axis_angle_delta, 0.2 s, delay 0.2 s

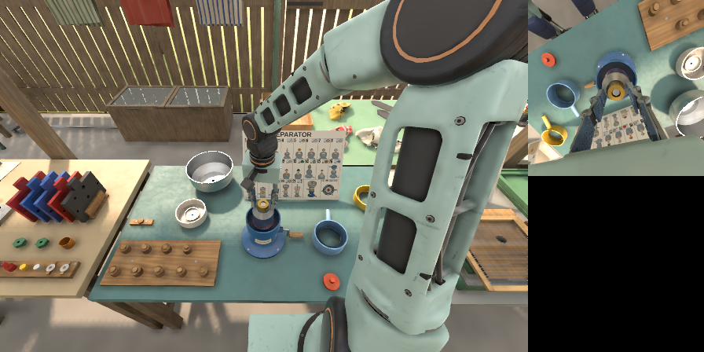R 406 138 219, 0 -1 -100, 17 99 -1, 47. Base. Camera 0 135 766, 69 0 -73, 0 -100 0

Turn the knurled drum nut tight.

position: 0.0 0.0 0.0; rotation: 0.02 0.01 -1.00 1.0; gripper: 2.4
base: 0.0 0.0 0.0
